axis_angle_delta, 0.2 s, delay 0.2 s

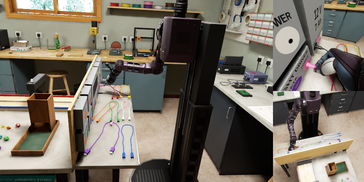R 453 -351 81, 56 27 -78, -2 -94 -34, 0, tips 11 35 105, 14 48 107, 5 37 53, -9 35 47, -18 35 43. Base. Camera 356 1063 611, -9 -92 -38, -100 8 6

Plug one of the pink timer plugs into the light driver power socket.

position: -0.4 -0.2 0.9; rotation: -0.20 -0.33 0.92 0.6; gripper: 1.1; thumb: 0.1 -1.3 0.0; index: -0.2 0.8 -0.1; middle: 0.0 -0.1 0.7; ring: 0.0 -0.1 0.8; little: 0.1 -0.2 0.6
base: 0.0 0.0 0.0
